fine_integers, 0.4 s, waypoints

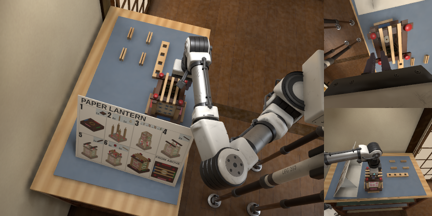R 568 -61 1038, 0 0 -100, 100 -1 0, 16. Base. Camera 622 453 1852, 1 -44 -90, -97 -21 10
56801,-6077,103825,-22296,-22095,-2,1587,0,0,0

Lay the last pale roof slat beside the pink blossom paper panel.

54057,-5543,107934,-22308,-22114,-12,5587,0,4,3
